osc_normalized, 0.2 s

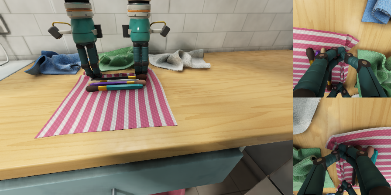R 576 -72 897, -2 1 -100, -100 7 2, 0, tips 0 -3 144, 12 -1 146, -12 -1 146. L 584 71 898, -1 0 -100, 100 -6 -1, 0, tips 0 3 145, 12 -1 147, -12 1 147. Base. Head -11 35. Camera 194 -17 1059, 81 -16 -57, -19 -98 0

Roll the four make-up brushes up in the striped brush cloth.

[0.000, 0.000, 0.000, 0.000, 0.000, 0.000, 1.00, 0.000, 0.000, 0.000, 0.000, 0.000, 0.000, 0.000, 0.000, 0.000, 0.000, 0.000, 0.000, 0.000, 0.000, 0.000, 1.00, 0.000, 0.000, 0.000, 0.000, 0.000, 0.000, 0.000, 0.000, 0.000, 0.000, 0.000, 0.000, 0.000, 0.000]
